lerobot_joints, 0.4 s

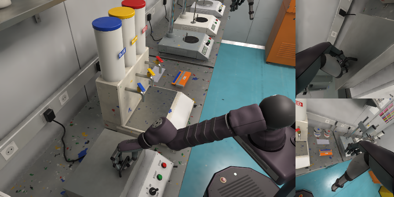R joints -64 22 -9 68 -38 84 51, 484 70 1455, 0 0 -100, 100 0 0, 114, tips 15 -24 137, 21 109 141, 4 109 141, -13 110 136, -28 111 118. L joints -34 -29 -102 113 -136 20 71, 166 832 1043, -25 40 -88, -70 -70 -12, 0, tips 12 -40 138, 21 -47 139, 4 -51 140, -12 -55 136, -28 -56 121. Torso joints 589. Camera -318 940 1839, 69 -31 -66, -41 -91 0
{"right_j1.pos": -64.0, "right_j2.pos": 21.6, "right_j3.pos": -9.1, "right_j4.pos": 67.7, "right_j5.pos": -37.6, "right_j6.pos": 84.2, "right_j7.pos": 50.7, "right_grip.pos": 100, "right_thumb_x.pos": 15.1, "right_thumb_y.pos": -24.4, "right_thumb_z.pos": 137.4, "right_index_x.pos": 21.1, "right_index_y.pos": 109.2, "right_index_z.pos": 140.6, "right_middle_x.pos": 3.9, "right_middle_y.pos": 109.5, "right_middle_z.pos": 140.5, "right_ring_x.pos": -12.6, "right_ring_y.pos": 110.0, "right_ring_z.pos": 135.9, "right_little_x.pos": -28.1, "right_little_y.pos": 111.1, "right_little_z.pos": 118.1, "left_j1.pos": -33.6, "left_j2.pos": -28.9, "left_j3.pos": -102.5, "left_j4.pos": 113.4, "left_j5.pos": -135.9, "left_j6.pos": 20.4, "left_j7.pos": 70.5, "left_grip.pos": 0, "left_thumb_x.pos": 11.8, "left_thumb_y.pos": -39.7, "left_thumb_z.pos": 137.5, "left_index_x.pos": 21.1, "left_index_y.pos": -46.8, "left_index_z.pos": 138.6, "left_middle_x.pos": 3.7, "left_middle_y.pos": -51.3, "left_middle_z.pos": 140.3, "left_ring_x.pos": -12.4, "left_ring_y.pos": -55.3, "left_ring_z.pos": 135.6, "left_little_x.pos": -27.9, "left_little_y.pos": -56.1, "left_little_z.pos": 121.0, "t1.pos": 589.1}

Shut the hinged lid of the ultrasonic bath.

{"right_j1.pos": -64.0, "right_j2.pos": 21.5, "right_j3.pos": -9.1, "right_j4.pos": 67.8, "right_j5.pos": -37.6, "right_j6.pos": 84.2, "right_j7.pos": 50.7, "right_grip.pos": 100, "right_thumb_x.pos": 15.1, "right_thumb_y.pos": -24.4, "right_thumb_z.pos": 137.4, "right_index_x.pos": 21.1, "right_index_y.pos": 109.2, "right_index_z.pos": 140.6, "right_middle_x.pos": 3.9, "right_middle_y.pos": 109.5, "right_middle_z.pos": 140.5, "right_ring_x.pos": -12.6, "right_ring_y.pos": 110.0, "right_ring_z.pos": 135.9, "right_little_x.pos": -28.1, "right_little_y.pos": 111.1, "right_little_z.pos": 118.2, "left_j1.pos": -31.9, "left_j2.pos": -27.2, "left_j3.pos": -101.1, "left_j4.pos": 113.6, "left_j5.pos": -134.4, "left_j6.pos": 19.1, "left_j7.pos": 70.3, "left_grip.pos": 29, "left_thumb_x.pos": 15.1, "left_thumb_y.pos": -18.0, "left_thumb_z.pos": 139.2, "left_index_x.pos": 20.6, "left_index_y.pos": -66.0, "left_index_z.pos": 140.5, "left_middle_x.pos": 3.9, "left_middle_y.pos": -65.4, "left_middle_z.pos": 140.4, "left_ring_x.pos": -12.4, "left_ring_y.pos": -66.9, "left_ring_z.pos": 135.5, "left_little_x.pos": -28.0, "left_little_y.pos": -70.2, "left_little_z.pos": 121.0, "t1.pos": 589.2}
